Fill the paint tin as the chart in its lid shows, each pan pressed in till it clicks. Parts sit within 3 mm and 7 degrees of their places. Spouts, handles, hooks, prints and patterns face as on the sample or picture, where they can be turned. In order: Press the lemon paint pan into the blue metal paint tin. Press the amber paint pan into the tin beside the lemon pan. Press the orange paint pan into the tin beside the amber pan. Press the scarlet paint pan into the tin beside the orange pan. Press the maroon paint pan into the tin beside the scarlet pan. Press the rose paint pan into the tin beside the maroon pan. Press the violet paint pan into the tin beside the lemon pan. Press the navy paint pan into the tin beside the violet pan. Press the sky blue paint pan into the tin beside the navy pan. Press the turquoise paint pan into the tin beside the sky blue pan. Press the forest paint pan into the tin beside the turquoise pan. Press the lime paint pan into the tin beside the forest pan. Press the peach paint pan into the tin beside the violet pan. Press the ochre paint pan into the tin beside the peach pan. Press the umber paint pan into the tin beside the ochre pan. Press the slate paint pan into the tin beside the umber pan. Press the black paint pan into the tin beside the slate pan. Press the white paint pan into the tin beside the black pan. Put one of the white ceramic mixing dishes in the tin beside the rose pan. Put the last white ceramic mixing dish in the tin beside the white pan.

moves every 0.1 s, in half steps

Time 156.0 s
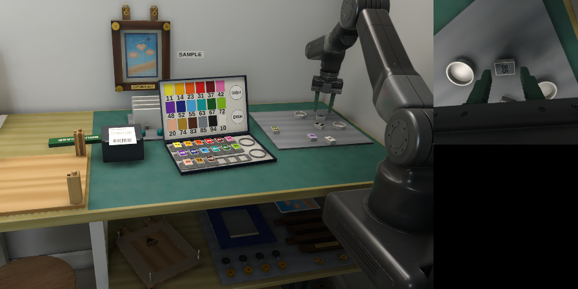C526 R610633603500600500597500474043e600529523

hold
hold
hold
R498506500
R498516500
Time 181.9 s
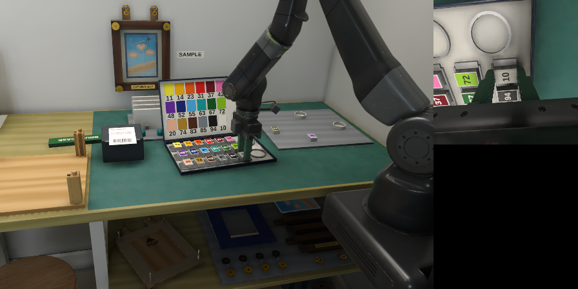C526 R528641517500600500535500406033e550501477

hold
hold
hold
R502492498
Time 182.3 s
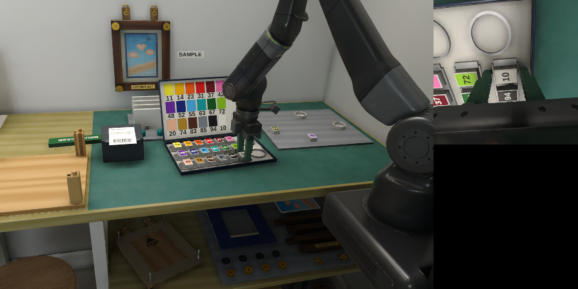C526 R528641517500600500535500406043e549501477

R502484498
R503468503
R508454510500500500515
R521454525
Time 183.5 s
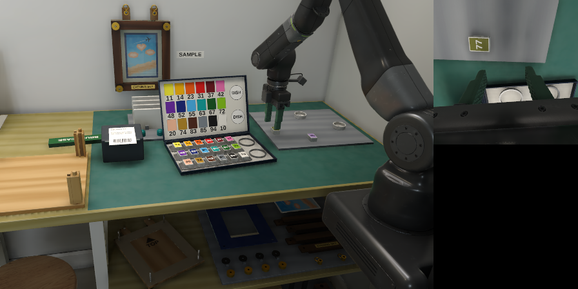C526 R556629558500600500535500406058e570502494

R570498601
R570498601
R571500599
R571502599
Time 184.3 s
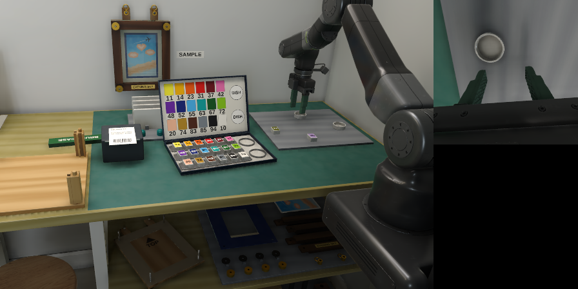C526 R586632601500600500535500406058e586526519

R540510554
R522506531
R510502512
R503500503
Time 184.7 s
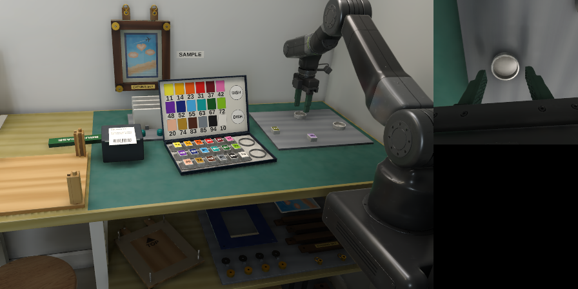C526 R590633607500600500535500406058e589534523

hold
hold
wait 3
R497498497
hold
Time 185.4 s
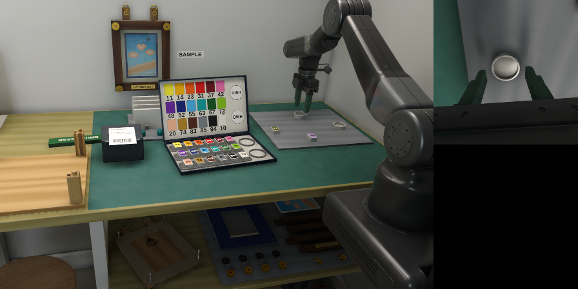C526 R590633607500600500535500406058e589534523

hold
hold
R500506498
R500516498
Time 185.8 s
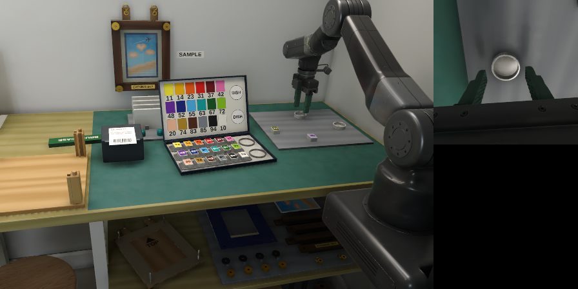C526 R590635607500600500535500406058e589534524

R502524500500502500500
R502524500
R500520498
R499512496500500500486
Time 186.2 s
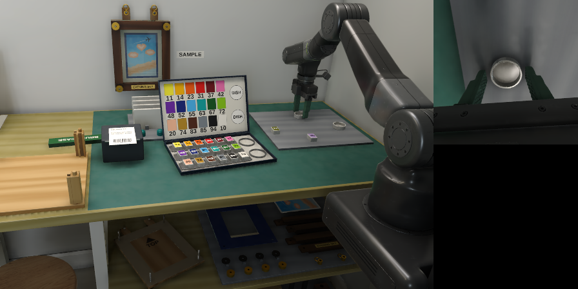C526 R590640607500600500535500406058e589537525

R498504498
hold
R500498498
hold
hold
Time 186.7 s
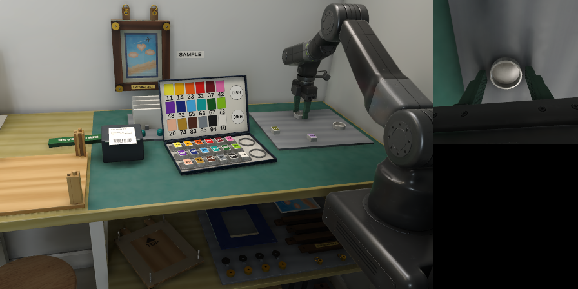C526 R590640607500600500535500406058e589538525

hold
hold
hold
R500492498
R500484498
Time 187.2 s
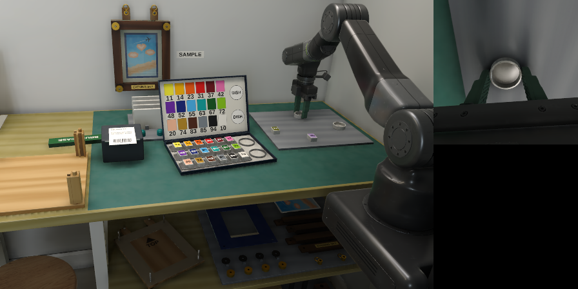C526 R590640607500600500535500406047e589537525

R497470493
R493458486
R480456469
R468462450
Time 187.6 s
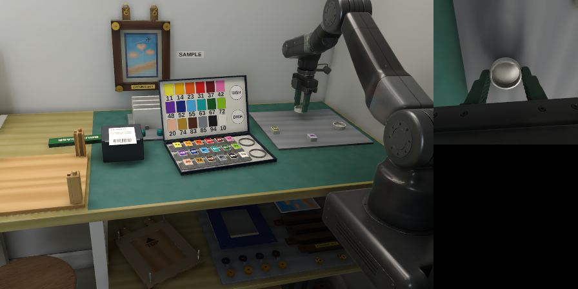C526 R589633605500600500534500406047e588530521

R450478428
R435492412
R427498402
R422498399
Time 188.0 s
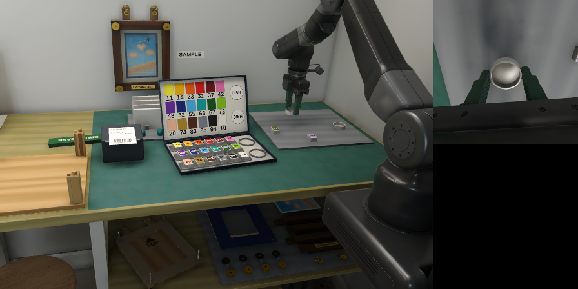C526 R575629586500600500535500406047e581516511

R417498400
R415498404
R412502407
R411508411
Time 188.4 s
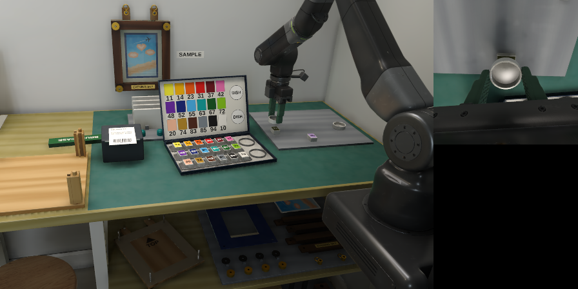C526 R556630565500600501535500406047e570507499

R412516417
R414518424
R427518439
R446516458
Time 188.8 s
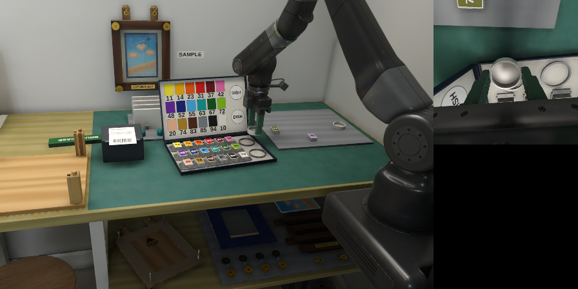C526 R537634549501600501535500406047e559506491

R469512475
R486504489
R497500495
hold
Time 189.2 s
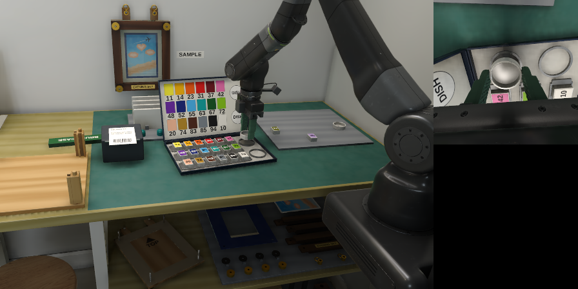C526 R532636545500600500535500406047e556507490

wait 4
R504498501
hold
hold
hold
R502504498
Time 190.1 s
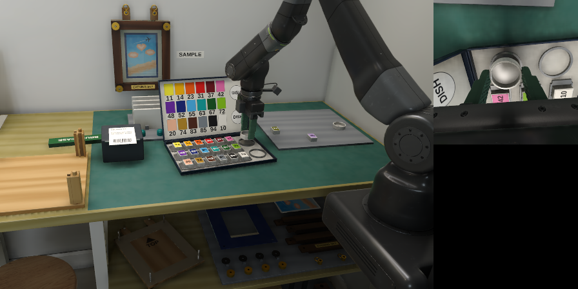C526 R533636546500600500535500406047e556507490

R503510497
R503514497
R500514498
R500514498
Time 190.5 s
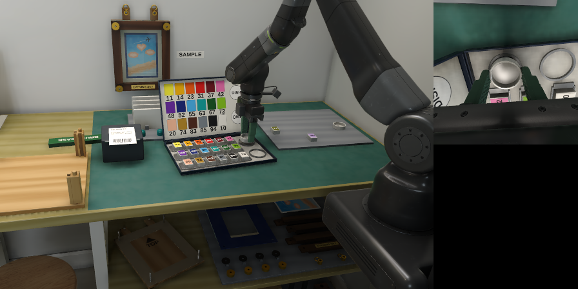C526 R533639545500600500535500406047e555508491

R502512498
R502510498
R502510500
hold
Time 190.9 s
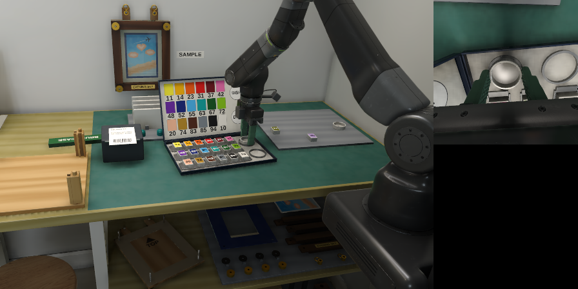C526 R533641545500600500535500406047e555510492

hold
R502502498
R502500498500498500509
R502498498
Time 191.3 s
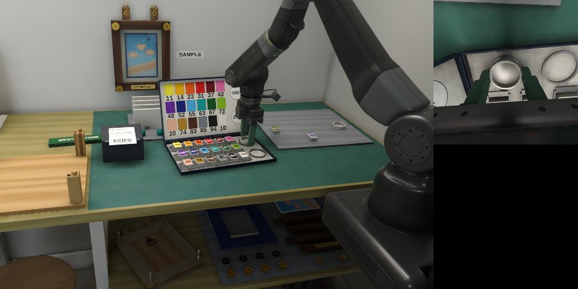C526 R533641546500600500535500406047e555510492

hold
hold
hold
hold
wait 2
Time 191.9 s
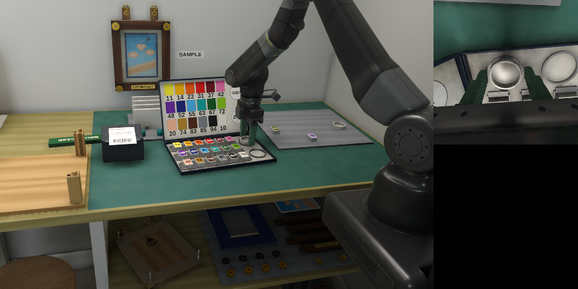C526 R533641545500600500535500406056e555510492

hold
R500492500
R502484500
R506468499
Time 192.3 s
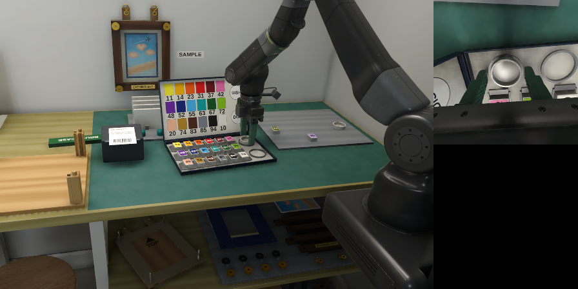C526 R533639546500600500535500406056e555509491

R514454503500500500503
R532454511
R555462522
R581478534
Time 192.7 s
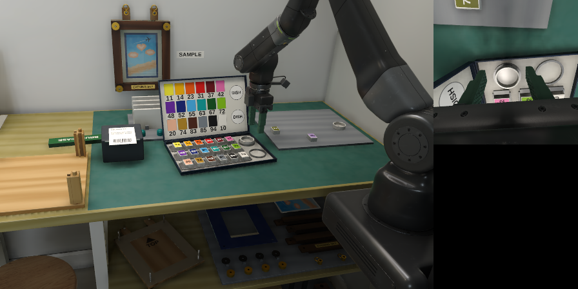C526 R541630549500600500535500406059e561503490

R599490544
R613498547
R617498548
R618498550
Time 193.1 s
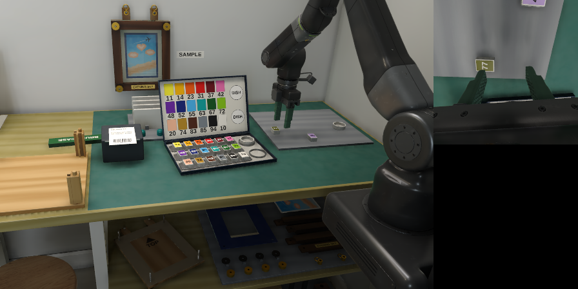C526 R566629560500600500535500406059e574502497

R618500550
R616500550
R616498550
R616500550
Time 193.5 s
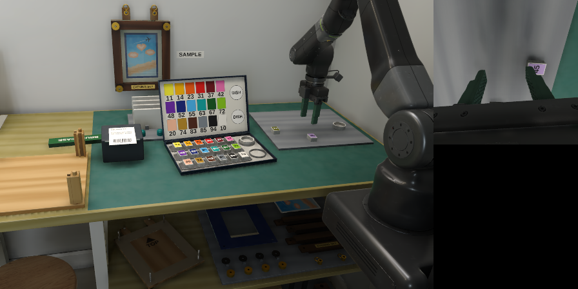C526 R592629572500600500535500407059e588505504

R617506548
R612510549
R605512545
R585512535
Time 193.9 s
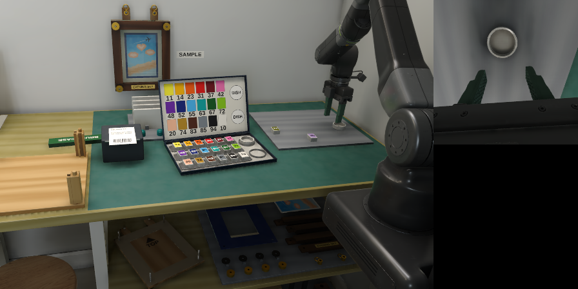C526 R616632582500600500535500406059e602512512

R562510526
R536506514
R517502506
hold
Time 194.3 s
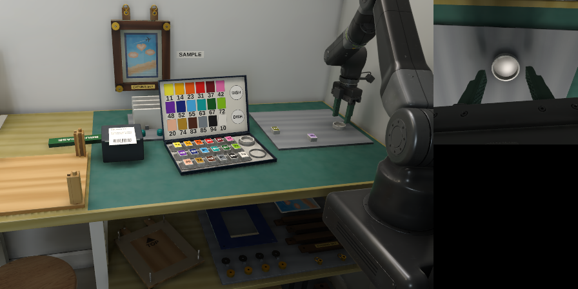C526 R623633585500600500535500407059e607516515

hold
hold
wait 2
R497498497
hold
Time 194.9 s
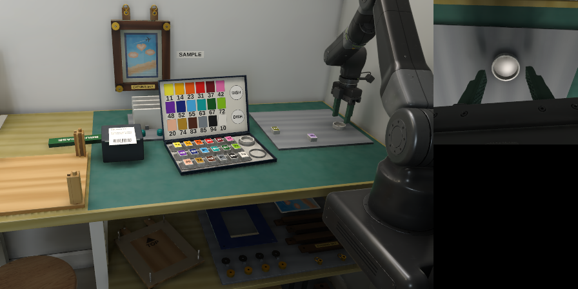C526 R623633585500600500535500406059e607516515

hold
hold
R498506498
R498516498
R500524498
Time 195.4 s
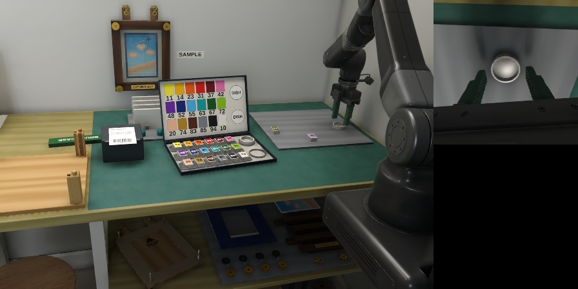C526 R623636585500600500535500406059e607517516

R500524498
R500518498
R498512498500502500485
hold
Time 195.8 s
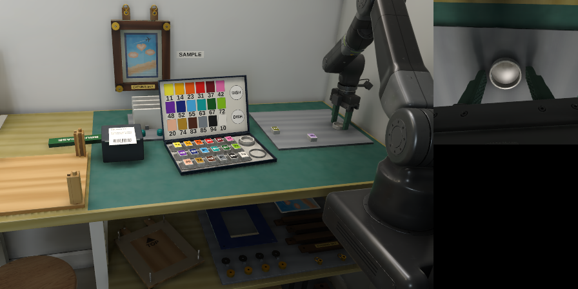C526 R623640585500600500535500406059e607519518

hold
R500498498
hold
R500494498
R498484498
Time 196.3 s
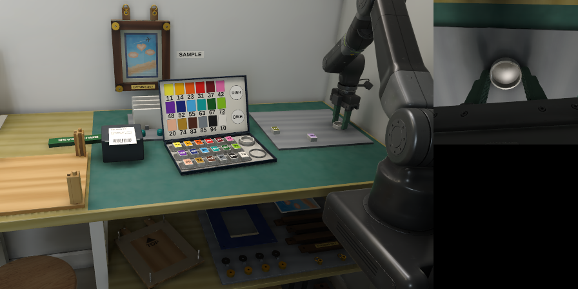C526 R623639585500600500535500406046e607519518

R495468495
R488456491
R470456479
R451464463
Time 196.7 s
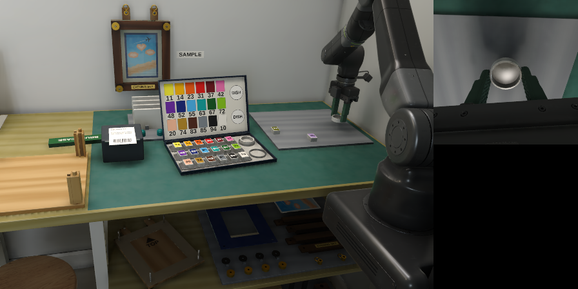C526 R618631582500600500535500406046e605513513

R428478447
R410490435
R398498425
R394498422
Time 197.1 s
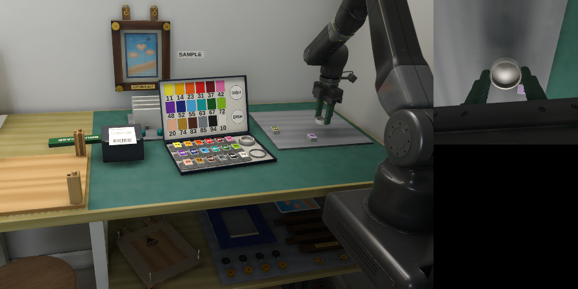C526 R598629567501600500535500406046e595504505

R394498422
R394498422
R394500422
R394500422
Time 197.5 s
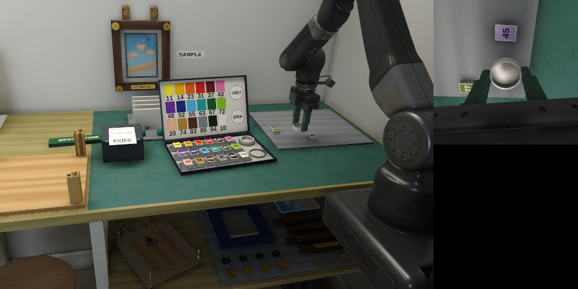C526 R574629550501600500535500406046e581498495

R394504422
R394508422
R398514425
R405518430
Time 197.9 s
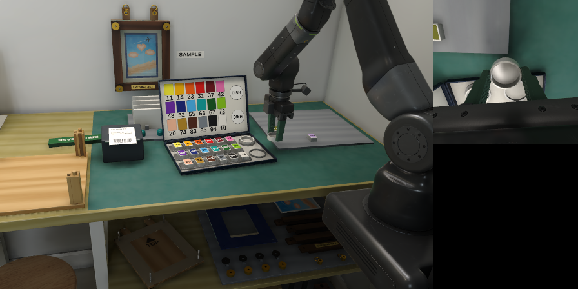C526 R551632534501600500535500406046e568496485

R424520443
R443518459
R469512475
R486504487
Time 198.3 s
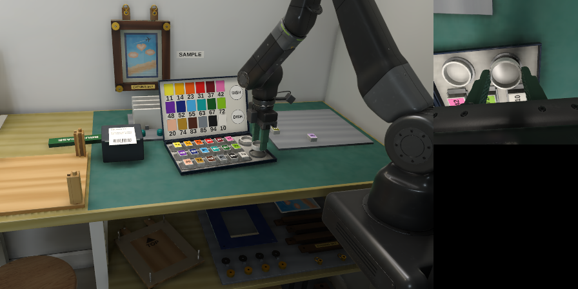C526 R540636526501600500535500406046e559498481

R497500495
hold
hold
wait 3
R504498499
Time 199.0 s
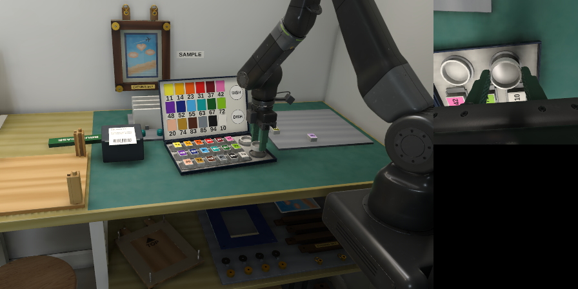C526 R540636526501600500535500406046e558498481

hold
hold
hold
R502504500
R500510500
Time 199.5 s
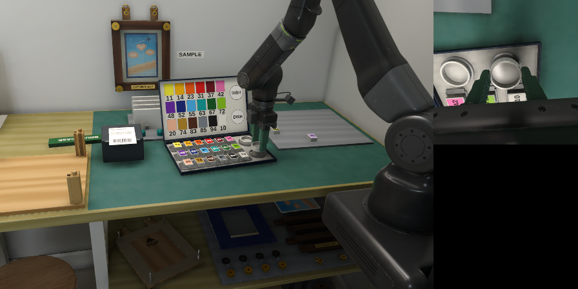C526 R540637526501600500535500406046e558498481

R500514498
R500514498
R502514498
R502514498
